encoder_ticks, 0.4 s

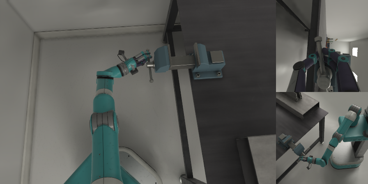R joints -49 103 28 102 -80 -30, 606 310 767, 95 -29 -12, 13 2 99, 0, tips 0 -10 122, 10 6 123, -10 2 120. Torso joints 526. Camera 249 75 1582, 23 19 -96, 65 -76 1
1492,3219,2362,3210,1141,1711,0,0,-10,122,10,6,123,-10,2,120,526

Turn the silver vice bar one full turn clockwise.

1487,3161,2449,3204,1133,1911,0,0,2,116,10,0,120,-10,0,119,526
